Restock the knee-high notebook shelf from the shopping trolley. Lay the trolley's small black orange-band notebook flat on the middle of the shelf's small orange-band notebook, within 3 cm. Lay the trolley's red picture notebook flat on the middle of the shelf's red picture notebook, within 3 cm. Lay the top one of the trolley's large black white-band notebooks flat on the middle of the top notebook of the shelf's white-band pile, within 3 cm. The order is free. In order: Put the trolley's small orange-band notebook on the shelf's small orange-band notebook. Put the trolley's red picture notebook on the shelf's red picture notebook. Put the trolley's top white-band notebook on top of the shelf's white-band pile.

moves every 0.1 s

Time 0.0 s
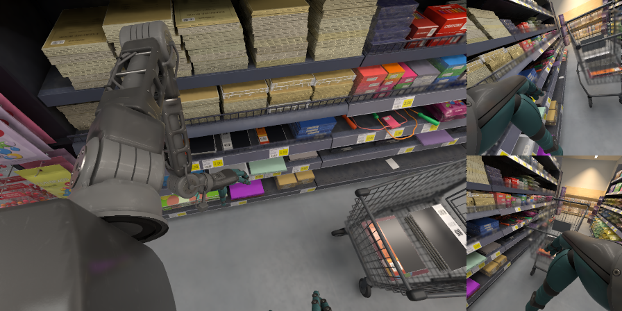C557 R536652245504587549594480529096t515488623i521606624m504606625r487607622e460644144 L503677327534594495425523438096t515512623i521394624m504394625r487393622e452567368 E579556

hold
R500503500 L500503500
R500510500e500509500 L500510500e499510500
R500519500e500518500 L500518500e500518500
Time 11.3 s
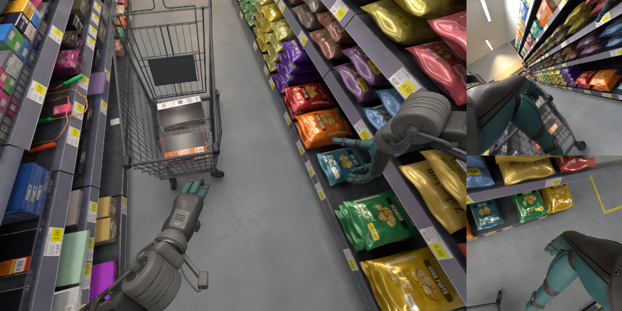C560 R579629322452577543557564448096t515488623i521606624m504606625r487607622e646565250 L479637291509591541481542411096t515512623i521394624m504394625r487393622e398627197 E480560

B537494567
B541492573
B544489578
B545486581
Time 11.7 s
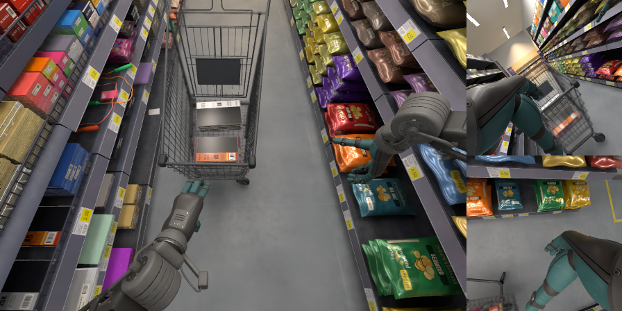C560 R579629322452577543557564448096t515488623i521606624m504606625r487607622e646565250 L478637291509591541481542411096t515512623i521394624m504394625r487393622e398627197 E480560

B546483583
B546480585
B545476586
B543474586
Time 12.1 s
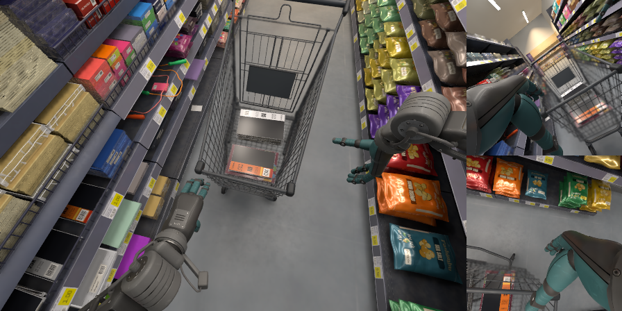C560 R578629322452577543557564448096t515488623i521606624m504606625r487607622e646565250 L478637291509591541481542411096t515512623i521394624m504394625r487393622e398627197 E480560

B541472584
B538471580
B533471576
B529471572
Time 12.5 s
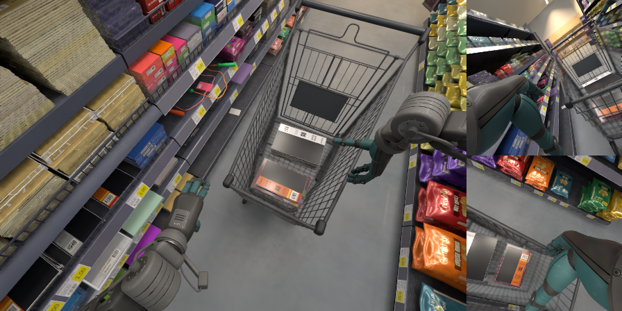C560 R579629323452577543557564448096t515488623i521606624m504606625r487607622e646565250 L478637291509591541481542411096t515512623i521394624m504394625r487393622e398627197 E480560

B525472566
B521474560
B516478552
B513481544
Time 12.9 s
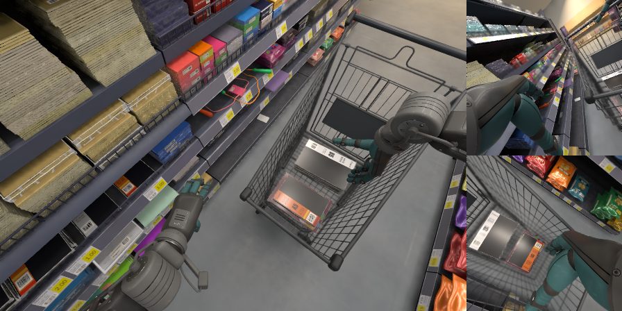C560 R579629323452577543557564448096t515488623i521606624m504606625r487607622e646565250 L479637291509591541481542411096t515512623i521394624m504394625r487393622e398627197 E480560

B510484535
B507488527
B504493517
B502497508
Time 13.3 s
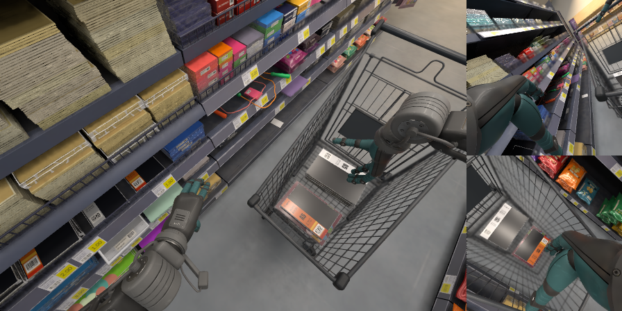C560 R579629323452577543557564448096t515488623i521606624m504606625r487607622e646565250 L479637291509591541481542411096t515512623i521394624m504394625r487393622e398627197 E480560

hold
hold
hold
hold
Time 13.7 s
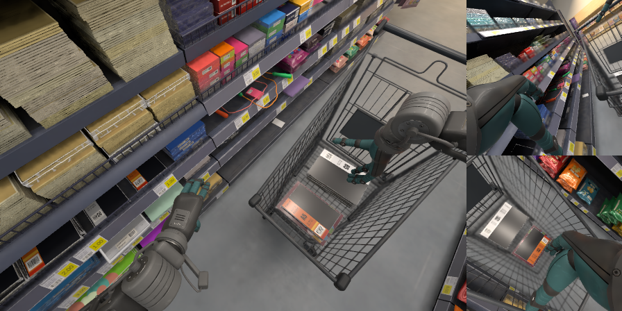C560 R579629322452577543557564448096t515488623i521606624m504606625r487607622e646565250 L478637291509591541481542411096t515512623i521394624m504394625r487393622e398627197 E480560

hold
hold
R503511497499500499500t500510501i500490501m500489500r500489500 L511502498500504500500t500496501i500505501m500505500r500505500
R507523494498500497500t500512501i500488501m500488500r500488500 L524505496499508501500
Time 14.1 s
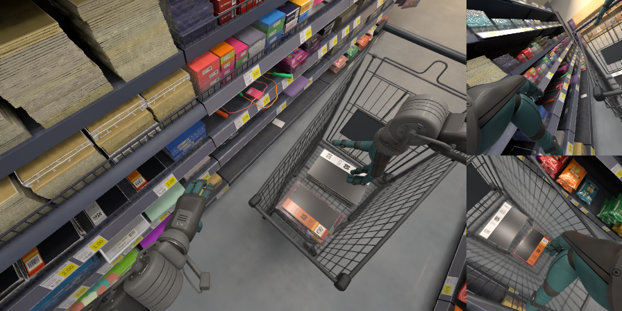C560 R579632322453578542557563448092t515493624i521600626m504601625r488601622e646565250 L481638290510591541478542412096t515510624i521397625m504396625r488396622e398628197 E480560

R512536491496499496500t500512501i500488501m500488500r500488500 L538509494498512501500i500507501m500505500r500505500
R515544490496499495500t500505500i500496500m500495500r500495500 L547511492498515501500t500493500i500506500m500505500r500505500
R516549488495499494500t500503500m500499500r500497500 L551511491498516501500t500494500i500505500m500505500r500505500
R515549487495499494500t500510501i500495500m500498500 L551511491498516501500t500494500i500504500m500505500r500505500e519506524
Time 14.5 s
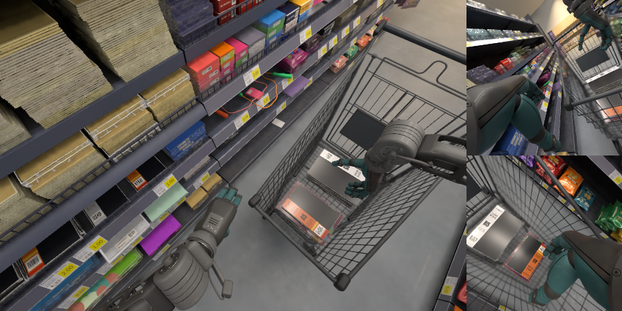C560 R585650317458583536563555445076t515502624i521593626m504593625r488593622e645566251 L501642287516592535459539417084t515503624i521405625m504402625r488402622e405631204 E480560

R514549488495500494500t500504500i500499500m500499500 L551511492498517501500t500495500i500505500m500505500r500505500
R513549489496500494500t500509500i500496500m500496500 L550512492497517501500t500494500i500505500m500505500r500505500
R513550489496499494500t500496500i500502500m500499500 L549515492497516500500t500494500i500504500m500505500r500505500
R513550489495499494500t500495500i500501500 L546520493498515500500t500494500i500505500m500505500r500505500
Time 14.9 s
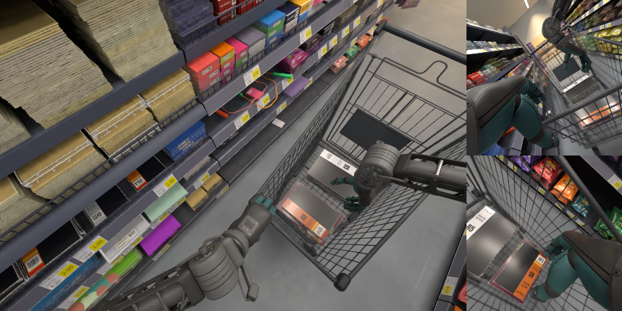C560 R591671312465589531567546442068t515507625i521590626m504591625r488592622e643570257 L521648283522594527440535428072t515496624i521410625m504408625r488408622e414633215 E480560

R512550490495499494500 L534533496499510500500t500494500i500505500m500505500r500505500
R510550492495500494500 L520543500499506500500t500495500i500505500m500505500r500505500
R509551492495500494500 L509542501t500495500i500505500m500505500r500505500e506506494
R508552492495499494500 L504532501t500495500i500505500m500505500r500505500e504504495
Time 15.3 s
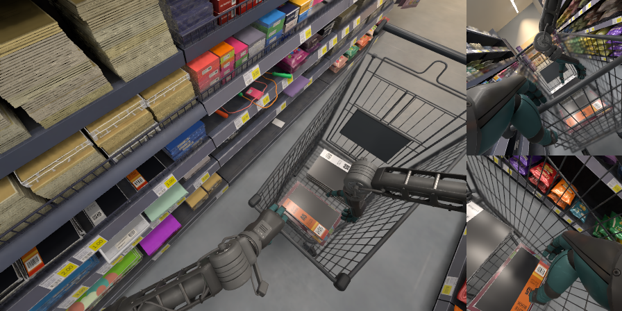C560 R596693308473593523571536440073t515503625i521591626m504591625r488592622e639579264 L530664283524594524435534432060t515490624i521416625m504414625r488414621e420636216 E480560

R508552492495499494500e482526520 L501518501t500495500i500505500m500505500r500505500
R508550493495499494500e479527521 Lt500496500i500505500m500505500r500505500
R507544495496500495500 Lt500496500i500505500m500505500r500505500
R506538495497500496500 Lt500496500i500505500m500505500r500505500
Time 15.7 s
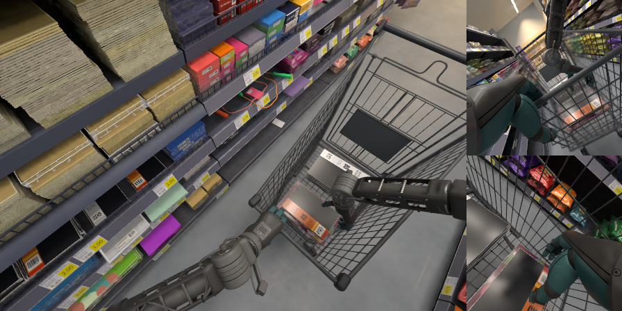C560 R599713306479596517574527438073t515502625i521591626m504591625r488592622e631590272 L530667283524594525435534432048t515485624i521423625m504421625r488420622e421636215 E480560

R505529495497500496500 Lt500496500i500505500m500505500r500505500
R503521497 Lt500496500i500505500m500505500r500505500
R502511499 Lt500496500i500505500m500505500r500505500
R501504500500500499500 Lt500496500i500505500m500505500r500505500
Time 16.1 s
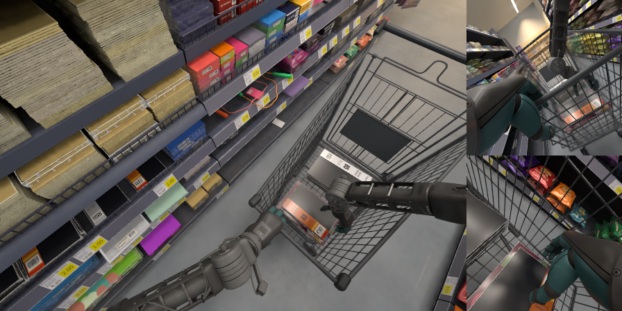C560 R601720304482597515575523438073t515502625i521591626m504591625r488592622e626596275 L530667283524594525435534432038t515481624i521429625m504427625r488426622e421636215 E480560

Lt500496500i500505500m500505500r500505500
Lt500496500i500505500m500505500r500505500
R500499500 Lt500496500i500505500m500505500r500505500
Lt500496500i500506500m500505500r500505500
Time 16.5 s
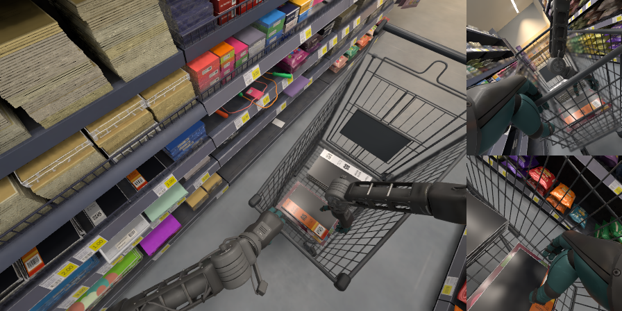C560 R601720304483597514575522438073t515502625i521591626m504591625r488592622e626597275 L530666283524594525435534432028t515476624i521433626m504432625r488432622e421636215 E480560

Lt500496500i500501500m500505500r500505500
Lt500496500m499500500r500499500
Rt498490500m500513500r500508500 Lt500496500i500499499
Rm500515499 Lt499496500m500499500r500498500
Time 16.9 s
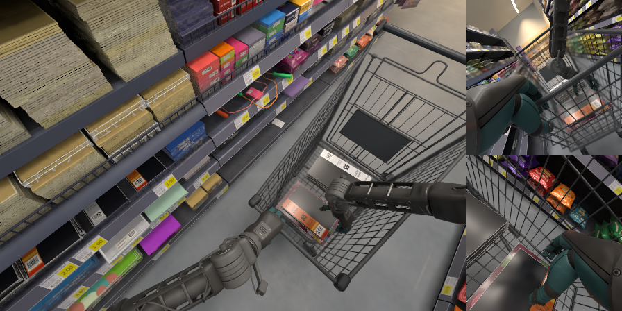C560 R601720304483597515575522438082t514497625i521591626m504598626r488596622e626596275 L530666283524594525435534432023t516471624i521433626m503433626r488432622e421636215 E480560

Rm500514499r500508500 Lt499496500
Rm500509500r500506500 Lt500496500
Rm500508500r500505500 Lt500496500i500499500
Rm500509499r500505500 Lt500496500
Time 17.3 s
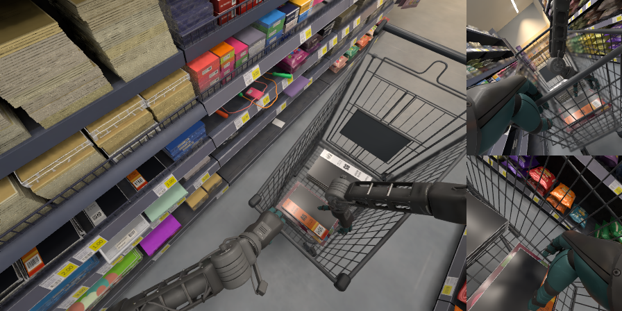C560 R601720305483597515575523438093t513493624i521591626m504610625r487604622e626596275 L530666283524594525435534432019t515467624i521433625m504433626r488432622e421636215 E480560

Rm500509498 Lt500496500
Rm500506498 Lt500496500
Rm500503498 Lt500496500
Rm500500498 Lt500496500
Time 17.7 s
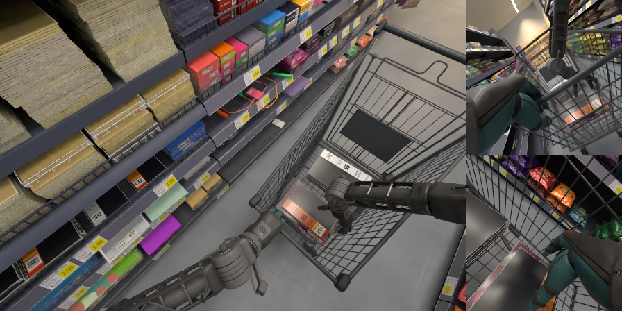C560 R600720305483597515575523438094t513493624i521591626m504613625r487607622e626597275 L530666283524594525435534432015t515462624i521432625m504433626r488432622e421636215 E480560

Rm500499498 Lt500496500
Rm499497499 Lt500496500
Rm499496500 Lm500502499r500501500
Rm499497501 Lt501493497i500505499m500504498r500502499
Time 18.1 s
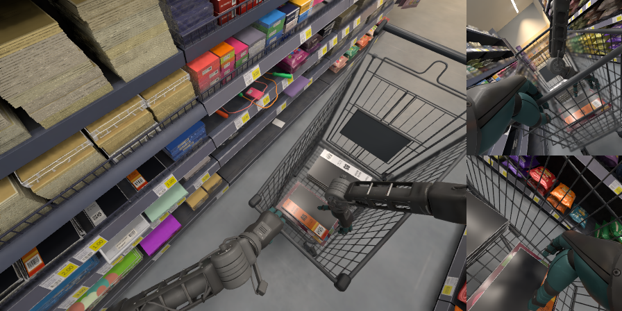C560 R600720305483597515575523438091t513493624i521591626m504607624r487607622e626597275 L530666283524594525435534432010t515458624i521432625m504433626r488432622e421636215 E480560

Rm499499502 Lt502482491i500512497m500508497r500504499
Rm500501502 Lt504472484i499518494m500511496r500505498
Rm501503501 Lt503475485i499517494m500511496r500505499
R499503499501501499500m501506500 Li499517494
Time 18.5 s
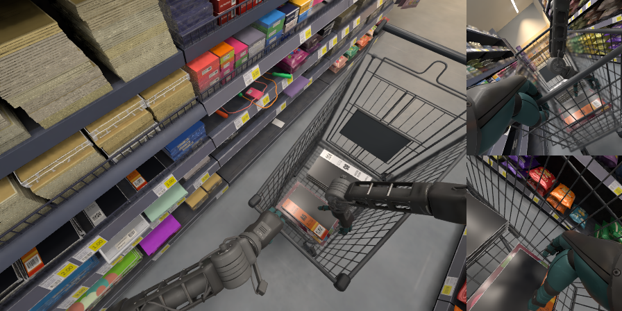C560 R601720304483597515575522438092t513493624i521591626m504609626r487607622e626596275 L530667284524594525435534432000t516451621i520436624m504435625r487434621e421636215 E480560

R500507498503502496500m502507498
R500510497505503493500m501506497 Lr501505499
R501510496506504492500m501504496
R501514494507504490500m499504496
